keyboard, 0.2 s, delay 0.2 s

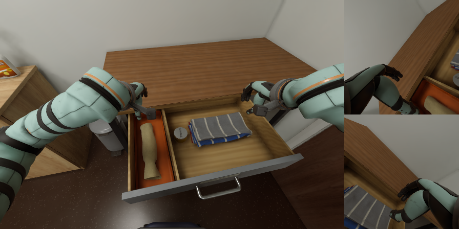R 230 299 285, 0 99 17, 0 -17 99, 33, tips 12 17 105, 18 62 105, 3 62 105. L -95 308 290, 1 98 18, -7 18 -98, 72, tips 13 3 105, 18 -82 105, 3 -81 105. Base. Head 0 36. Camera 530, 0 77 64, 100 0 0

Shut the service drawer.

L> a41 r6 s4 q1
